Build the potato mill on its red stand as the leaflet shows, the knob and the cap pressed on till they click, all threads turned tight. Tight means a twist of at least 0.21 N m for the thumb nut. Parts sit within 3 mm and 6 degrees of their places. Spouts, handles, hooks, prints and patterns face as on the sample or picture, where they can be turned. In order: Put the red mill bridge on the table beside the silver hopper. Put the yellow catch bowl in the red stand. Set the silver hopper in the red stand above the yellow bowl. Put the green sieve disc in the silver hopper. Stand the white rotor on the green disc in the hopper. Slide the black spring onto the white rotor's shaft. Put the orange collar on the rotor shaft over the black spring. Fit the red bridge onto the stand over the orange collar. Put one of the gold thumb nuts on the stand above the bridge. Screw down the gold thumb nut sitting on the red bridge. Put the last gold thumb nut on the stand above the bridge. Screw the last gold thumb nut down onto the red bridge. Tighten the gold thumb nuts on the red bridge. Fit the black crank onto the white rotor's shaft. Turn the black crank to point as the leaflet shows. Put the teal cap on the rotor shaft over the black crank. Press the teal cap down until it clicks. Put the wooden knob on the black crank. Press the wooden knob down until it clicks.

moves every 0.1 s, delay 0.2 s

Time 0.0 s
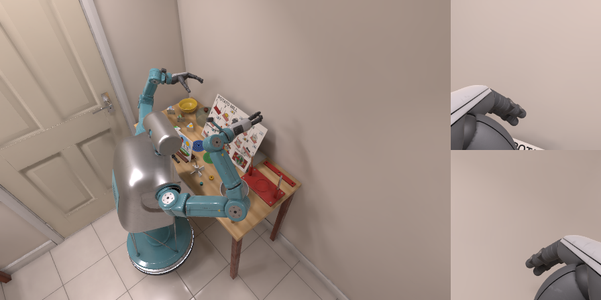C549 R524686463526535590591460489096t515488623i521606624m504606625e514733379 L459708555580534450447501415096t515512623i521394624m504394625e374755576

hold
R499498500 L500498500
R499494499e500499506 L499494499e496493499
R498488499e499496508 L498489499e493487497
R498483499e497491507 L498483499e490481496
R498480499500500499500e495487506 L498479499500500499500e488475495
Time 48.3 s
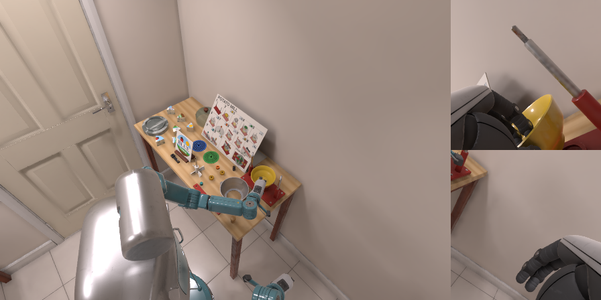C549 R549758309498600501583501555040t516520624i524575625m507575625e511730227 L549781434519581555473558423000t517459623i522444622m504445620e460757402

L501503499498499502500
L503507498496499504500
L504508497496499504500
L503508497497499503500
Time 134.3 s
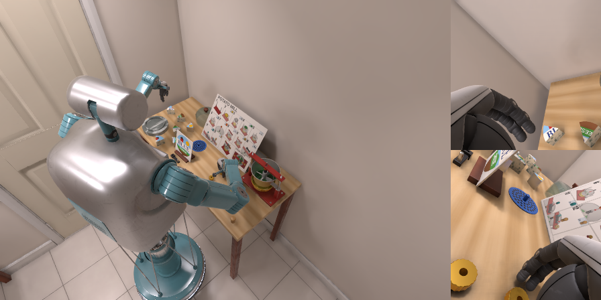C549 R497798471499600503475497597043t515518624i524577625m507576625e510721381 L409735564498600501491501400041t515481625i524425625m507425626e373712481

hold
Rt500505500i500494500m500494500
Rt500511500i500488500m500489500
Rt500504500i500498500m500498500
Rt501514497i499494498m499494498
Rt500501500i500496500m500496500
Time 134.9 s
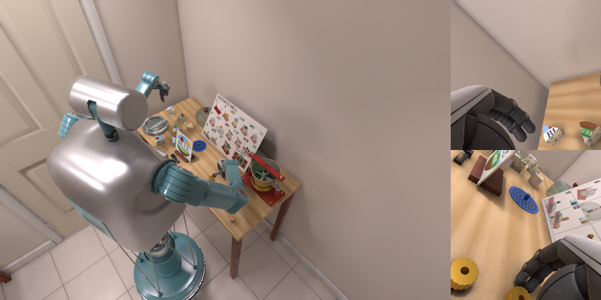C549 R497798471499600503475497597034t515522624i524571626m507571625e510721381 L409735564498600501491501400041t515481625i524425625m507425626e373712481

Rt500502500i500496500
Rt500501500i500499500m500499500
Rt502516495i499496498m499495497
Rt503528490i498490497m499490495
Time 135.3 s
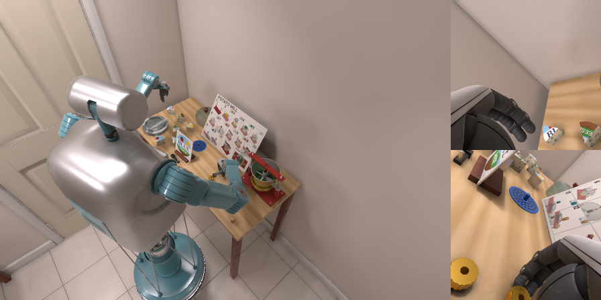C549 R497798471499600503475497597025t515527624i524567625m507566625e510721381 L409735564498600501491501400041t515481625i524425625m507425626e373712481

Rt503528489i498488496m499488494
Rt503527490i498485496m500486495
Rt502526490i498484495
Rm500486495
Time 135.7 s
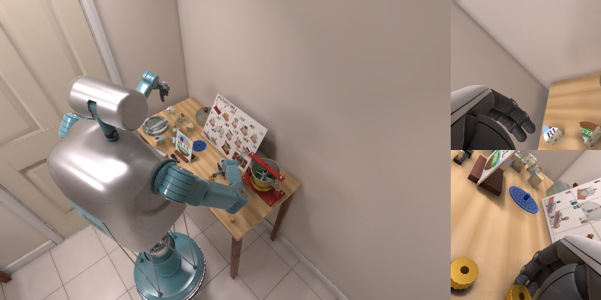C549 R498798471499600503475497597020t516531623i523568625m506566624e510721381 L409735564498600501491501400041t515481625i524425625m507425626e373712481

Rt502526490i499485496m499487495
Rt502522492i499488497m499489496
R500496500t501518494i499490497m500491497
R500490500t501516495i498491497m500493497
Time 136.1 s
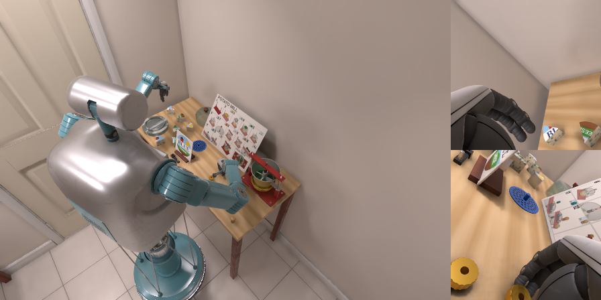C549 R497798471499600503475497597020t516531623i523567625m506565625e510721381 L409735564498600501491501400041t515481625i524425625m507425626e373712481

R500481496t501514496i499492498m501494498
R501472489500499500500t501513496i499493498
R501465480e521488476
R501460474500499500500t501515495i499492498e524484470
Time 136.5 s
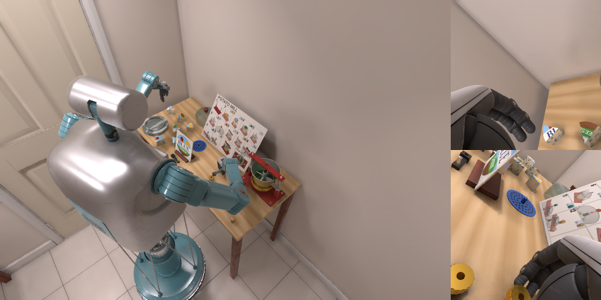C549 R497794470499600503474497597021t515530623i524567625m506565625e512720379 L409735564498600501491501400041t515481625i524425625m507425626e373712481

R502457471500499500500t501517495i499491498m499492497
R504455470t501519494i498490497m499491496
R509456470500499500500t502520494
R517459471499498500500i498488497m500489496
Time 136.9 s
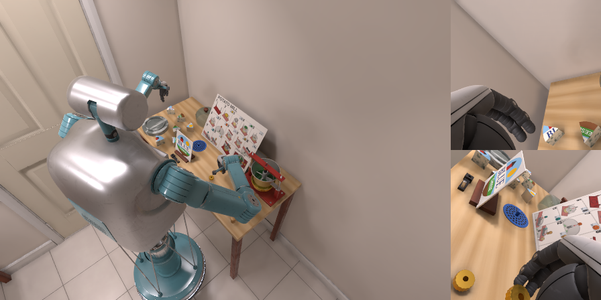C549 R498777460500600503473497596021t516530623i524567625m507566625e522714367 L409735564498600501491501400041t515481625i524425625m507425626e373712481

R526464473499498501500t502521493
R536468476500498501500m500490497
R543474480500498501500t501519494i499489497m500491497
R547480483t501516495i499491497m500492497
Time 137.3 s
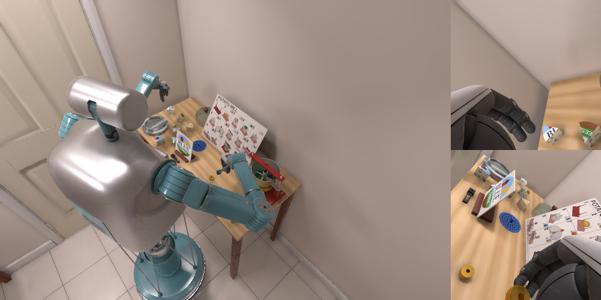C549 R505759447500600503471497596020t515530624i524566625m506565625e530702354 L409735564498600501491501400041t515481625i524425625m507425626e373712481

R550484487500498500500t501514496i499492498m500493497
R552488488t501512497i498493498m500494498
R552489489500499500500t501511497i498494498m500495498
R552490489500498500500t501511497
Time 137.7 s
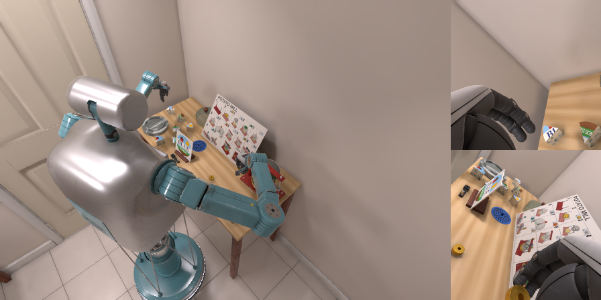C549 R525750439499600503469497595021t515530624i524566625m506565625e535690345 L409735564498600501491501400041t515481625i524425625m507425626e373712481

R552490489t501511497i499494499
R552490490500498500500t501513497
R549491491t501514496i499493499m500494498
R543492491i499493498
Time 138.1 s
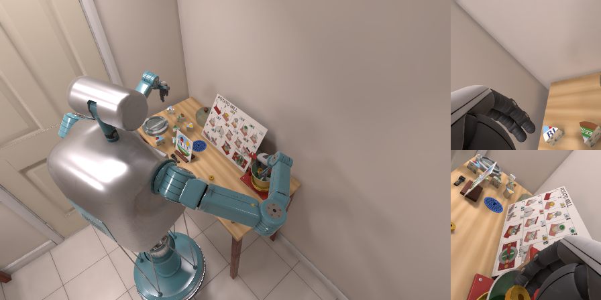C549 R548745434499600503467496594021t515529624i523566625m507565625e536687345 L409735564498600501491501400041t515481625i524425625m507425626e373712481

R534494493499499499500t501512497
R523496495t501510497i499494498m500495498
R513497498t501509498i499495499
Rm500496499
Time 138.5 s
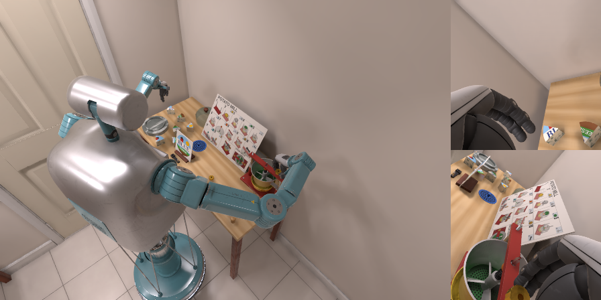C549 R566742430499600503465496593021t515529624i524566625m507565625e536688351 L409735564498600501491501400041t515481625i524425625m507425626e373712481

Rt501511497
hold
Rt501510497
Rt501508498
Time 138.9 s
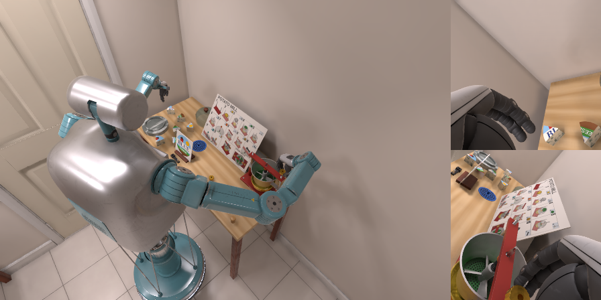C549 R570741430499600503464497593022t515529624i523567626m507566625e537688353 L409735564498600501491501400041t515481625i524425625m507425626e373712481

hold
R500501499
R501504499501500500500
R501505499502500500500
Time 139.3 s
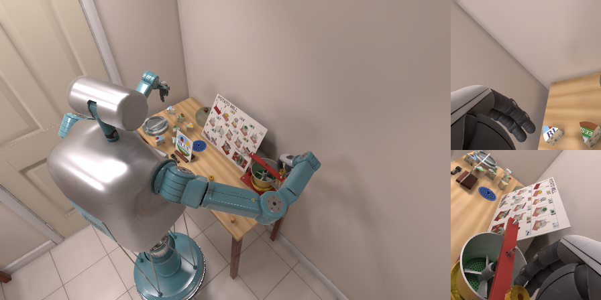C549 R570741430499600503464497593022t516529624i523567626m507566626e537688353 L409735564498600501491501400041t515481625i524425625m507425626e373712481

R501505499
R501505499501500500500
R500506500
R500506500
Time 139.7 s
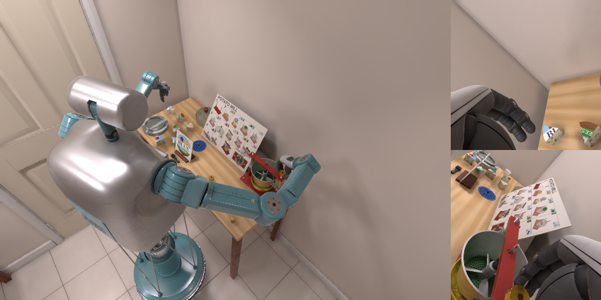C549 R570743429499600504464496593022t516529624i523567626m507566626e536689353 L409735564498600501491501400041t515481625i524425625m507425626e373712481

R500506500
R500505500
R500505500
R500505500
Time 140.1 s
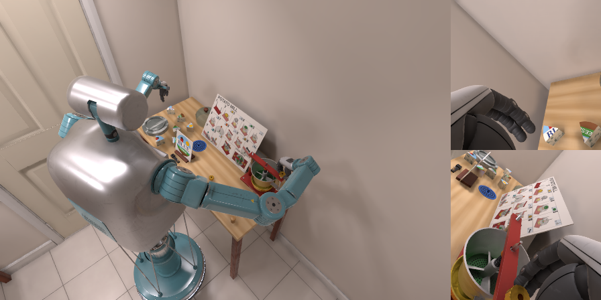C549 R570745429499600505464495593022t516529624i523567626m507566626e536690353 L409735564498600501491501400041t515481625i524425625m507425626e373712481

R500506500
R500504500
hold
hold
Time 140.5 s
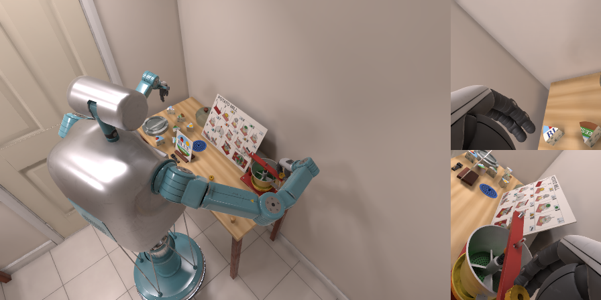C549 R570748429499600505464495593022t516529624i523567626m507566626e536691354 L409735564498600501491501400041t515481625i524425625m507425626e373712481

hold
Rt500508498
Rt500504499i500498499m500498499
Rt500499500i500501500m500501500
hold
Rt500498500i500502500m500502500
Rt500498500i500502500m500502500
Rt500496500i500503500m500504500
Rt500492500i500506500m500507500
hold
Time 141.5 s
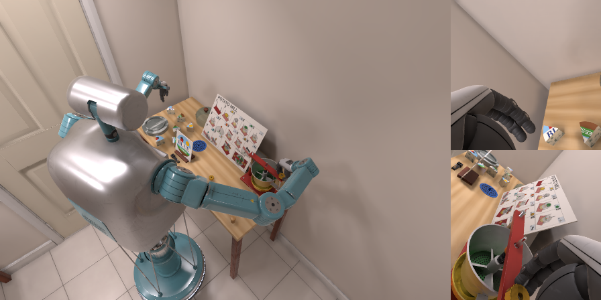C549 R570748429499600505464495593027t516527624i524570626m507568626e536691354 L409735564498600501491501400041t515481625i524425625m507425626e373712481

hold
Ri500501500
hold
hold
hold
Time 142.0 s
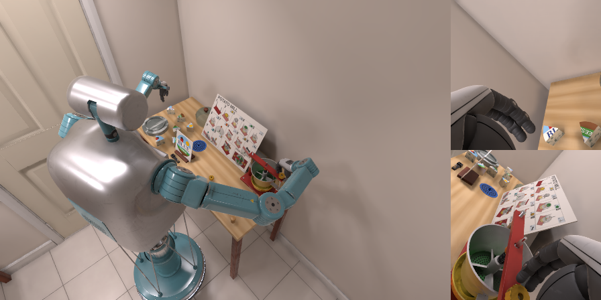C549 R570748429499600505464495593040t516519624i524575626m507575626e536691354 L409735564498600501491501400041t515481625i524425625m507425626e373712481

R500499500
hold
R500498500
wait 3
R488502508498500500500e501497500
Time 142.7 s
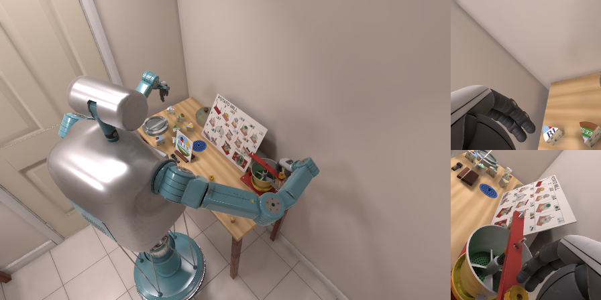C549 R570747429499600505464495593040t516519624i524575626m507575626e536691354 L409735564498600501491501400041t515481625i524425625m507425626e373712481

R478504516495500499500
R480502520
R489500522t499502500
R500500522t498505500
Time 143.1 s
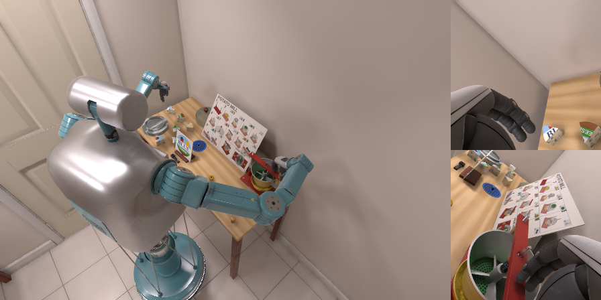C549 R565749433500600500464500593045t516515624i524575626m507575626e536690354 L409735564498600501491501400041t515481625i524425625m507425626e373712481

R511501518t496506500
R519501509t493505500
R522501499t493501500
R518501488t494498500
